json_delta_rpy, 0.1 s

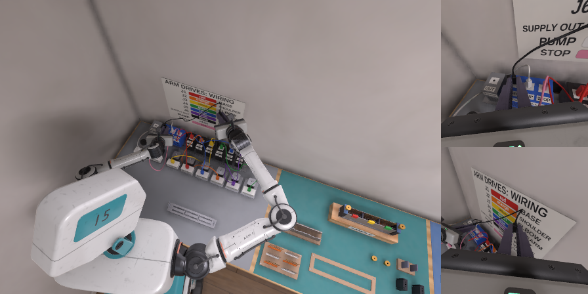R 664 -252 374, 80 37 -46, 42 -91 0, 11. L 729 62 119, 85 8 -52, 9 -100 0, 11. Base. Camera -33 -299 1274, 51 3 -86, 11 -99 3

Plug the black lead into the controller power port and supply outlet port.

{"right": {"grip": 0.00}, "left": {"position": {"x": -0.1, "y": 0.0, "z": -2.7}, "grip": 0.00}}
